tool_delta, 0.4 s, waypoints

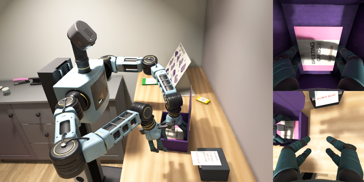R 49 667 653, 33 94 10, -16 17 -97, 40, tips 19 -28 131, 19 28 131, -19 28 131, -19 -28 131. L 137 772 839, 2 100 9, -97 0 22, 99, tips 18 57 131, 19 -59 131, -19 -59 131, -19 57 132. Base. Camera 1643, -5 51 86, 100 9 0

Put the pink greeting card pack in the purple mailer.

R500499500500501500501t500500500i500501499m500501500r500501500 L500500499500500499511t500507500i500495500m500495500r500507499 B500500500
